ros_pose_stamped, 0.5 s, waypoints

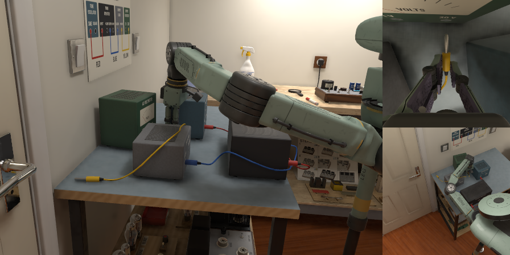R 639 -425 56, 3 -14 -99, -51 -85 10, 13. Base. Camera 845 551 386, -25 -92 -31, -97 25 4
pose: {position: {x: 0.6395, y: -0.4251, z: 0.0561}, orientation: {x: 0.962, y: -0.264, z: 0.035, w: 0.062}}
gripper: {position: 0.0128}
base: {forward: 0.0000, left: 0.0000, turn_left: 0.000}

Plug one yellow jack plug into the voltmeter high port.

pose: {position: {x: 0.6444, y: -0.4275, z: 0.0543}, orientation: {x: 0.962, y: -0.263, z: 0.037, w: 0.064}}
gripper: {position: 0.0000}
base: {forward: -0.0001, left: -0.0001, turn_left: 0.000}
